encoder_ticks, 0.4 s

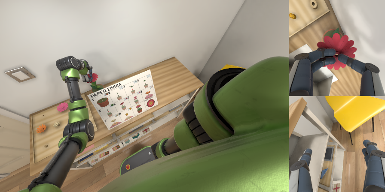R joints 97 -18 93 78 -70 33, 201 -598 800, 37 -68 -63, -92 -20 -33, 126, tips 0 -75 146, 12 74 147, -12 74 147. L joints -12 39 79 15 -73 161, 740 46 1056, 12 -6 -99, 83 -54 13, 4, tips 0 11 129, 12 -12 131, -12 -10 131. Torso joints 668. Base. Camera 94 -34 1659, 46 -25 -85, -48 -88 0
3150,1843,3110,2937,1254,2423,126,0,-75,146,12,74,147,-12,74,147,1909,2493,2945,2220,1221,3877,4,0,11,129,12,-12,131,-12,-10,131,668,0,0,2048

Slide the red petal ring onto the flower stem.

3150,1843,3110,2937,1254,2423,126,0,-75,146,12,74,147,-12,74,147,1911,2476,2949,2225,1242,3871,0,0,7,127,12,-7,128,-12,-9,131,668,0,0,2048
